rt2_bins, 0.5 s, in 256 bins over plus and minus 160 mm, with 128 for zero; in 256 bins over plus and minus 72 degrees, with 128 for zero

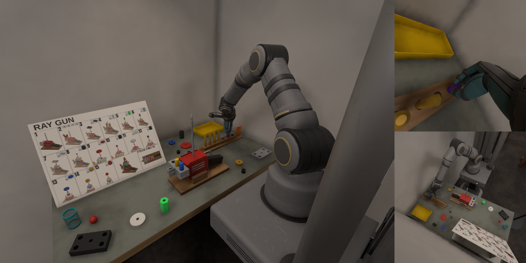R 532 -242 56, 0 0 -100, 50 -86 0, 9, tips 13 27 104, 20 48 105, 6 49 106. Base. Camera -94 408 507, 73 -52 -45, -59 -81 -3

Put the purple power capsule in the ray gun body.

0 129 131 164 128 128 128 255 128 127 129 128 128 128 128 128 128 128 128 128
